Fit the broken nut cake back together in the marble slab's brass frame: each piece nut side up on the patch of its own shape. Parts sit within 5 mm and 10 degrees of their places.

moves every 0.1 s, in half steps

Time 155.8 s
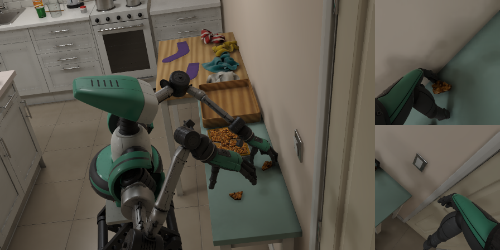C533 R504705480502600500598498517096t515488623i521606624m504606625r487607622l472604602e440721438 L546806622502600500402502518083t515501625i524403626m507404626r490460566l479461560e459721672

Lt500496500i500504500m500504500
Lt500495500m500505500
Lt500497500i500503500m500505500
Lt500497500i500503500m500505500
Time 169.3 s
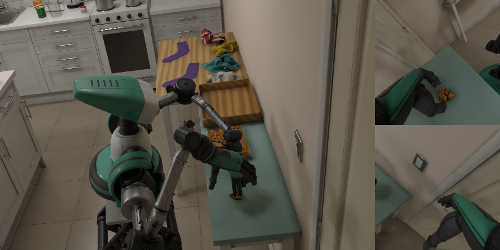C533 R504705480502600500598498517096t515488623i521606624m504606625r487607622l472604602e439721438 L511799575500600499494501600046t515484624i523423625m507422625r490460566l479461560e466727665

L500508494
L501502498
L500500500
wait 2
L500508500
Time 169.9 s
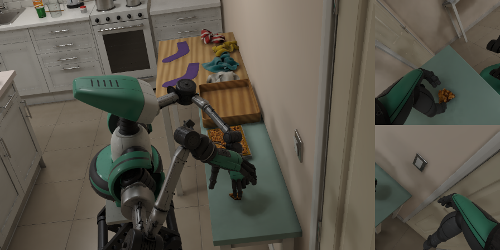C533 R504705480502600500598498517096t515488623i521606624m504606625r487607622l472604602e439721438 L511801574500600498494502600046t515484624i523423625m507422625r490460566l479461560e467728664

L500516500500498500500
L499522502
L499522502t500497500i500502500m500502500
L500518500t500494500i500504500m500504500
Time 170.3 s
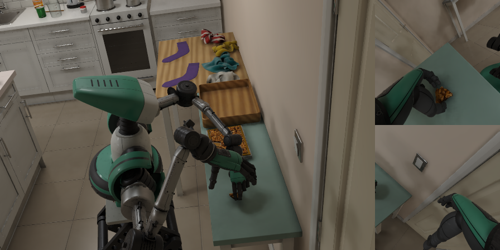C533 R504705480502600500598498517096t515488623i521606624m504606625r487607622l472604602e439721438 L511805574500600498493502600044t515483624i523424625m507423625r490460566l479461560e467730664

L500512500m500504500
L500506500t500495500i500504500m500504500
Lt500496500i500504500m500504500
Lt500496500i500504500m500504500
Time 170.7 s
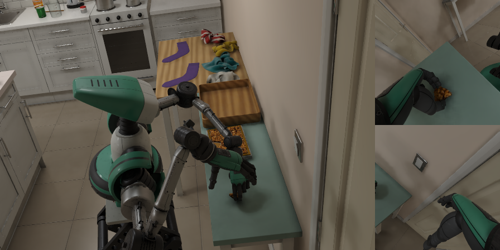C533 R504705480502600500598498517096t515488623i521606624m504606625r487607622l472604602e439721438 L511806574500600498493502600034t515478625i523429625m507428625r490460566l479461560e467731664

Lt500501499i500504500m500499500
Li500504500
Lt500495499i500499500m499502499r500500499l500500499
Lr500499498l500500498
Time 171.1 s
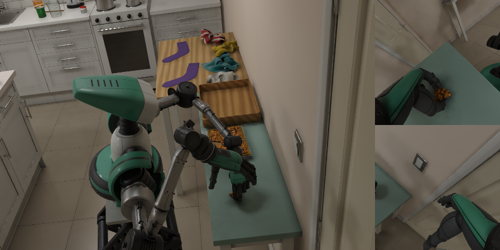C533 R504705480502600500598498517096t515488623i521606624m504606625r487607622l472604602e439721438 L511806574500600498493502600034t515478624i524430625m506428625r490460566l479461559e467731664

Lr500500497l500500497
L500496500i500501500m500502500r500500497
L500480500t500497500r500499498l500500498
L500460500
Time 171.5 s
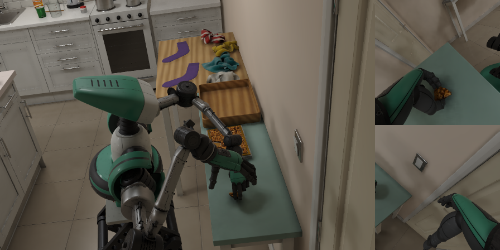C533 R505705480502600500598498517096t515488623i521606624m504606625r487607622l472604602e439721438 L511804574500600498493502600033t515476624i524429625m506428625r490459562l478461556e467730664

L498446506500498500500e493468510
L494444519500492500500
L491456547500478500500
L487474575500462500500
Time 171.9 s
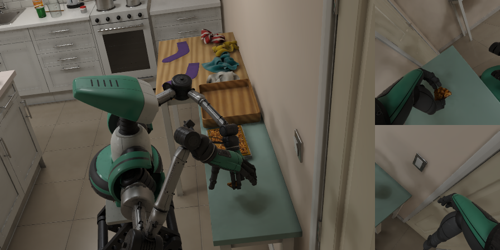C533 R505705479502600500598498517096t515488623i521606624m504606625r487607622l472604602e439721438 L510794581501600498482502598032t515476624i524429625m506428625r490459562l478461556e462724669

L480488605500448500500m500503500r500500499e415468571
L475496624499440502500e396474574
L473498632499436502500
L475500632499434502500
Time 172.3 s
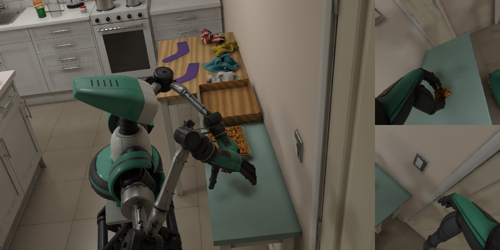C533 R504705480502600500598498517096t515488623i521606624m504606625r487607622l472604602e439721438 L505793606501600498442502581032t515476624i524430625m506429626r490459561l478461556e441719685

L477498633500434500500
L476500635502434501500
L474502636501434502500
L476504637501432502500
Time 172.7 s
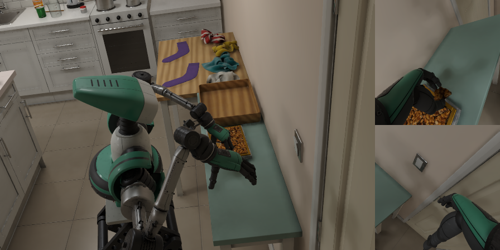C533 R504705480502600500598498517096t515488623i521606624m504606625r487607622l472604602e439721438 L501793631502600498413503550032t515476624i524430625m506429626r490459561l478461556e413725693

L477506633501434502500
L479510625502440501500
L481512603504450501500
L486514579503462503500e459514490
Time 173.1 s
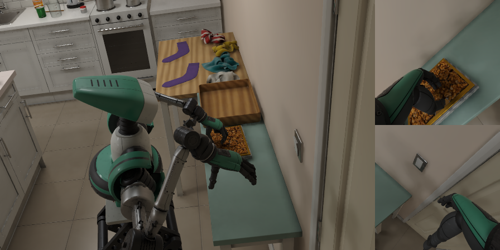C533 R504705480502600500598498517096t515488623i521606624m504606625r487607622l472604602e439721438 L496795656503600499400503509032t515476624i524430625m506429626r490459561l478461556e394729691

L492512550501476502500
L497508526502488501500
hold
hold
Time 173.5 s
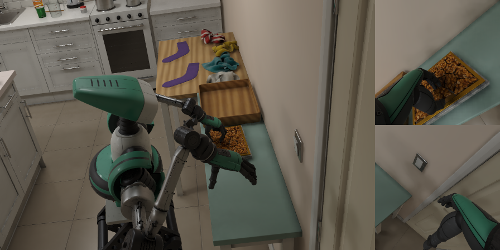C533 R504705480502600500598498517096t515488623i521606624m504606625r487607622l472604602e439721438 L495796663502600500400502498032t515476624i524430625m506429626r490459561l478461556e391731690

L500500500
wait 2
L501500498
L501502496500502500500
L501504496
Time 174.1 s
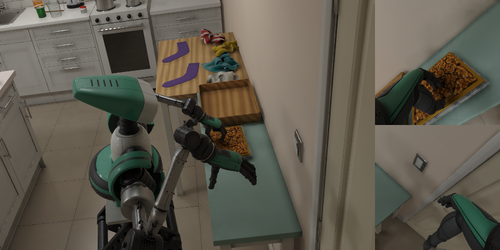C533 R504705480502600500598498517096t515488623i521606624m504606625r487607622l472604602e439721438 L495797662502600500400502498032t515476624i524430625m506429626r490459561l478461556e392731690

L501506498
L501506498
L500506500i500501500m500502499
L500504500t500499500m500501500
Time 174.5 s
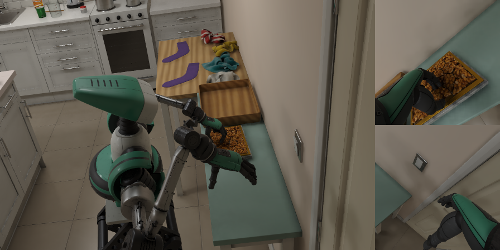C533 R504705480502600500598498517096t515488623i521606624m504606625r487607622l472604602e439721438 L495798662502600500400502499031t515476624i524430625m506429625r490459561l478461556e392731691

Lt500501500i500499500m500499500
L498500499t500502500i500498500m500498500
Lt500502500i500497500m500498500
L500500500t500503500i500497500m500497500
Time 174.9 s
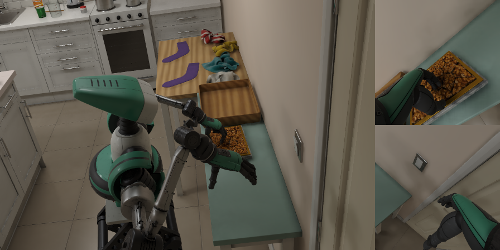C533 R504705480502600500598498517096t515488623i521606624m504606625r487607622l472604602e439721438 L495798662502600500400502499036t515478625i524428625m506427626r490459561l478461556e392731691

Lt500506500i500495500m500495500r500500502l500500502
Lm500496500
hold
Lr500500502l501500502
hold
Lr500500502
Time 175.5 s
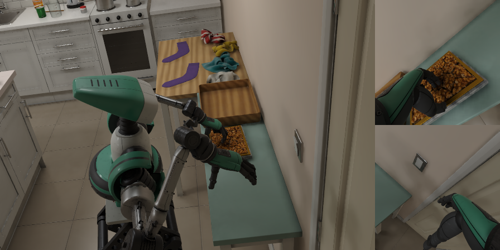C533 R504705480502600500598498517096t515488623i521606624m504606625r487607622l472604602e439721438 L495798662502600500400502499045t515483625i524423625m506423626r490459564l479461558e393731691

Lr500501501
Lr500501501
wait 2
L500496500
L499490502
L496478505500498500500
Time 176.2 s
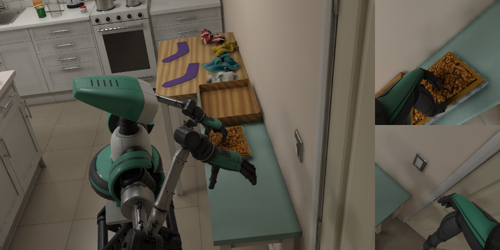C533 R504705480502600500598498517096t515488623i521606624m504606625r487607622l472604602e439721438 L495798662502600500400502499046t515483625i524423625m506423626r490460566l479461559e392731691

L495466511500492500500t500502500i500497500m500498500
L487454525500482500500t500508500i500492500m500492500
L477446543500468500500t500513500i500487500m500487500
L470440560499456502500t500513500i500488500m500488500
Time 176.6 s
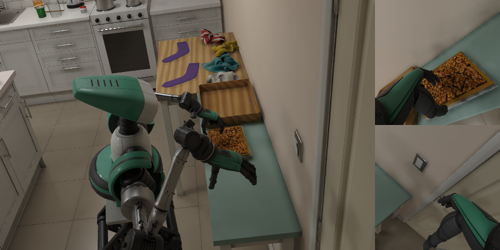C533 R504705480502600500598498517096t515488623i521606624m504606625r487607622l472604602e439721438 L492787669502600501402502481065t515493625i524413626m506413626r490460566l479461559e386732689

L465440571499448502500t500508500e463520483
L464442575500446500500e467518484
L465446571500448500500e479516488
L470456560499456502500
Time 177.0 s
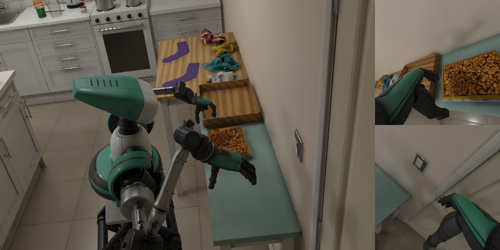C533 R504705480502600500598498517096t515488623i521606624m504606625r487607622l472604602e439721438 L485777682502600501413502450075t515498625i524408625m506408626r490460566l479461559e379736686

L479466546499466502500
L488478528502480501500
L494488515502490501500
hold
